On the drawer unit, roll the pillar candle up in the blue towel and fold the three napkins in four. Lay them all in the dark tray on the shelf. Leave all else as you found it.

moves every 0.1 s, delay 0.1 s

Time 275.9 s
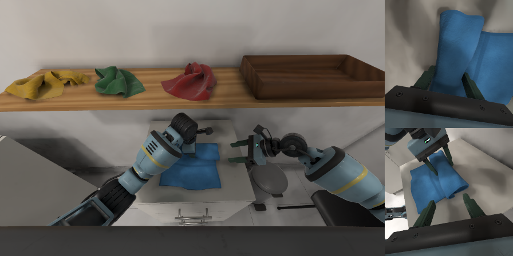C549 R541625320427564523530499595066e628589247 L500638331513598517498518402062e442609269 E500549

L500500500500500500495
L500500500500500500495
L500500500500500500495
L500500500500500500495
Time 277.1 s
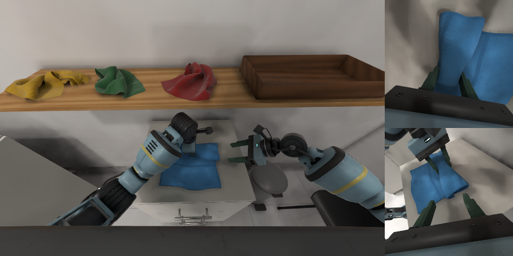C549 R541625320427564523530499595066e628589247 L500637331513598517498517402046e442609270 E500549

hold
L500499500506500500500
L500498500513500500500
L500497500516500500500
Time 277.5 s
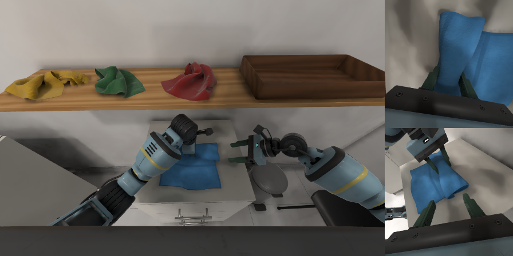C549 R541625320427564523530499595066e628589246 L500637331513597523498523403046e441609269 E500549

L500498500516500500500
L500498500516500499500
L500498500516500499500
L500499500516500500500
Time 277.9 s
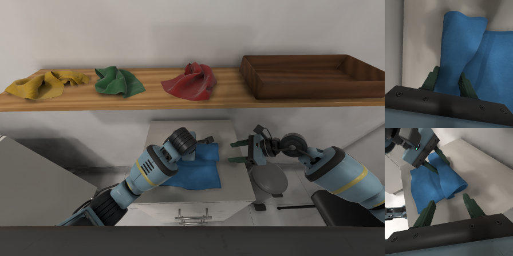C549 R541625320427564523530499595066e628589247 L500636331513588545498546411046e436614263 E500549

L500499499515500500500
L500499499515500499500
L500499500516500499500
L500500500516500500500
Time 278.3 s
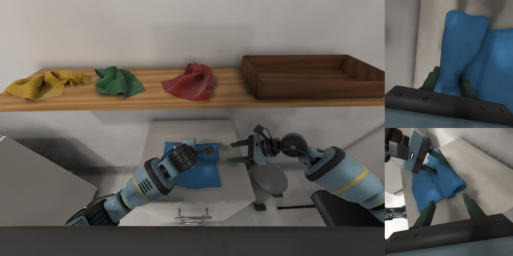C549 R541625320427564523530499595066e628589247 L500636330514573567499568426046e430618255 E500549

L500500499516500500500
L499500499516500499500
L500501499515500499500
L500501500515500500500
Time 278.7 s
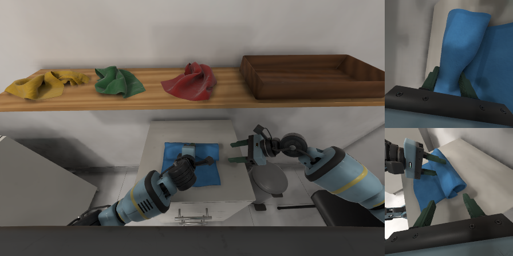C549 R541625320427564523530499595066e628589247 L500636330514558581499581442046e427620250 E500549

L500501500515500500500
L500500499509500499500
hold
L500500500
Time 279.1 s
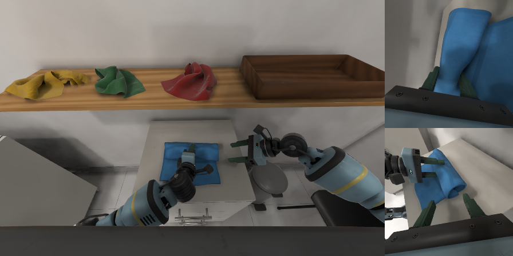C549 R541625320427564523530499595066e628589247 L500636330514544589499590456046e425622245 E500549

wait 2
L500500500501500500510
L500500500501500500507
L500500500
hold
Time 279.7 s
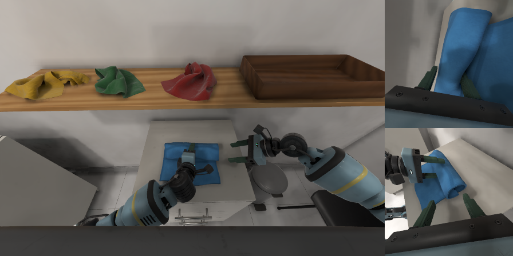C549 R541625320427564523530499595066e628589247 L500636330514543589499590457053e425622245 E500549

hold
hold
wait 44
L500500498500500500503
L500499490
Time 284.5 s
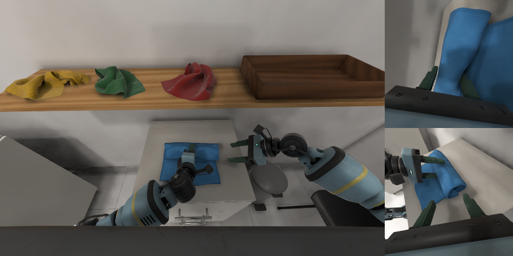C549 R541625320427564523530499595066e628589247 L500636330514543589499590457053e425622245 E500549

L500497480500500500512
L500495470
L500495465498500501506
L500493474493500501500
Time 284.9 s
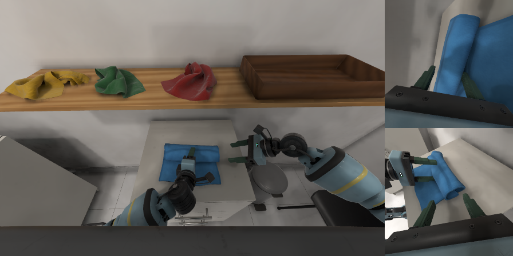C549 R541625320427564523530499595066e628589247 L500634320514543589499590457070e423623240 E500549

L500493487487500500506
L501492495484500500500
L500493495484500501506
L500493494484500501500
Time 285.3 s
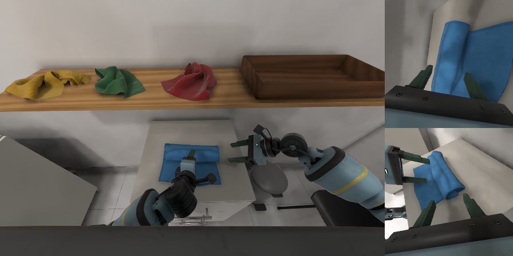C549 R541625320427564523530499595066e628589246 L500631314514562577498578438082e427624241 E500549

L500492493484500501506
L500492493484500501500
L500493494485500500500
L500495496490500500500
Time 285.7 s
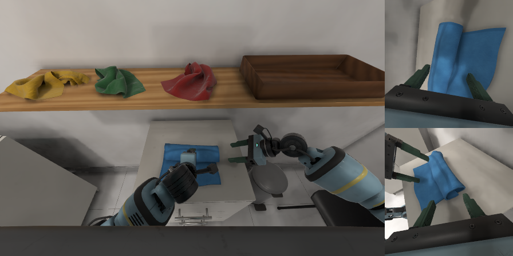C549 R541625320427564523530499595066e628589247 L500628311514577563498564423088e432623244 E500549

hold
hold
hold
L501501511494500500500
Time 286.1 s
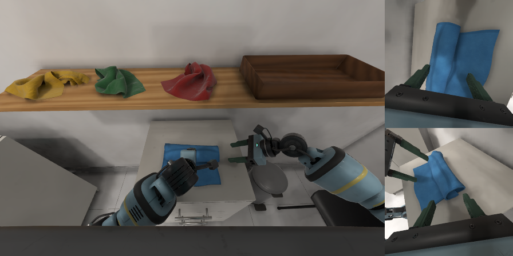C549 R541625320427564523530499595066e628589247 L500627310514580558498559419088e435623246 E500549

L501502522488500500503
L500502527486500501500
L500503526486501501512
L500507521487501500500
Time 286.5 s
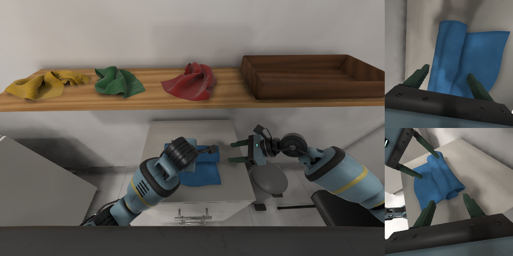C549 R541625320427564523530499595066e628589246 L500628319513589544497545411098e439619253 E500549

L500511515487500500497
L500514509489500501500
L500514505492500501497
L500514502494500500500
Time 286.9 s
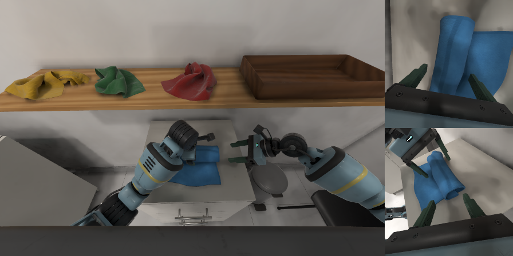C549 R541625320427564523530499595066e628589247 L500634325513596526497526404097e445615261 E500549

L500513502494500500500
L500508501
hold
hold
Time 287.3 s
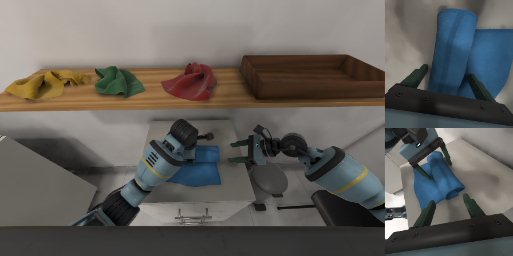C549 R541625320427564523530499595066e628589246 L500637326513597520497521402097e445614262 E500549

hold
L499500498499500500495
L500500496498500500500
L500500495498500500495
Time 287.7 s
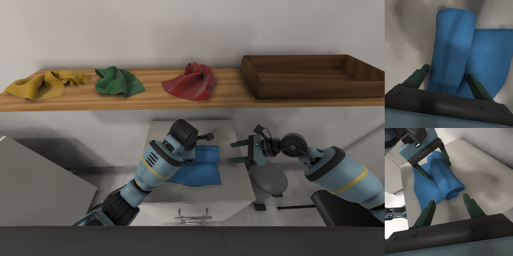C549 R541625320427564523530499595066e628589247 L500637325513597520497520402092e445614262 E500549

L500500495
L500501494498500500495
L500501494
L500500496499500500495
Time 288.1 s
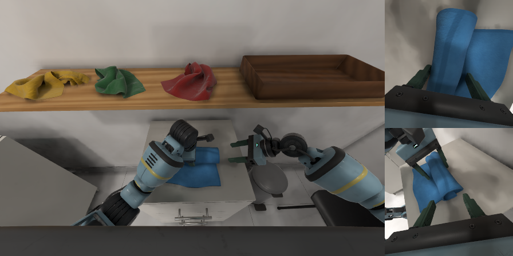C549 R541625320427564523530499595066e628589247 L500637323513598517497518402083e446615261 E500549

hold
L500500500500500500495
hold
L500500500500500500495
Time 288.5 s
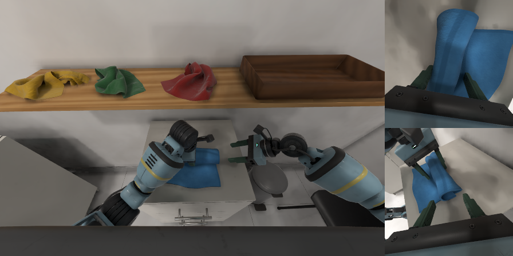C549 R541625320427564523530499595066e628589247 L500637322513598517497518402073e446615261 E500549

hold
L500500500500500500495
hold
L500500500500500500495
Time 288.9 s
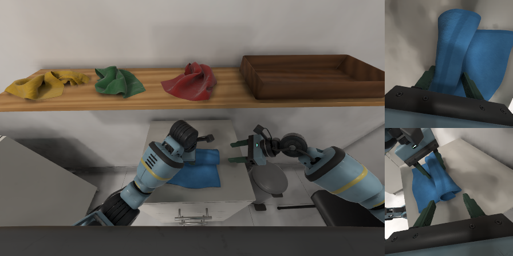C549 R541625320427564523530499595066e628589247 L500637322513598517497518402063e446615261 E500549

hold
L500500500500500500495
hold
L500500500500500500495
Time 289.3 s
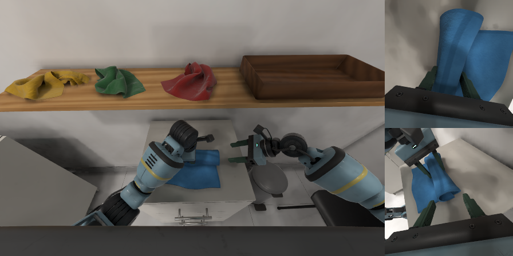C549 R541625320427564523530499595066e628589247 L500637322513598517497518402053e445615261 E500549

hold
L500500500500500500495
hold
L500500500500499500495
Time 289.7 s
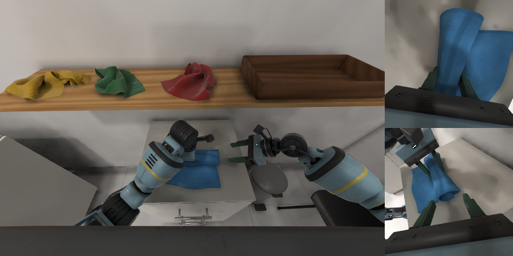C549 R541625320427564523530499595066e628589247 L500637322513598517496518402047e445615261 E500549

hold
L500501500500500500495
hold
L500500500
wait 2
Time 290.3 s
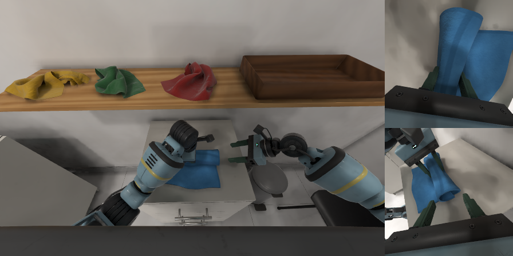C549 R541625320427564523530499595066e628589247 L500637322513598517497518402046e446615261 E500549

L500499500506500500500
L500498501513500499500
L500497501516500499500
L500498500516500499500
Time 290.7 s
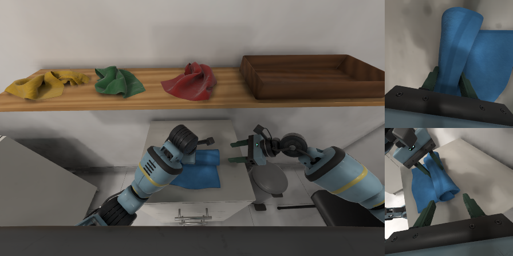C549 R541625320427564523530499595066e628589247 L500637322513595529497529404046e443616259 E500549

L500498500516500499504
L500498500516500500500
L500499501516500500500
L500499501516500499500
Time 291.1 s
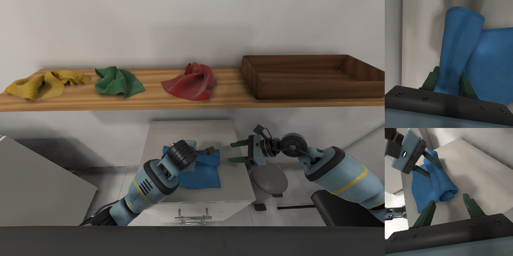C549 R541625320427564523530499595066e628589247 L500636322513585550497551414045e438620252 E500549

L500499500515500499500
L500499499515500499500
L500500500516500499500
L500500500516500499500
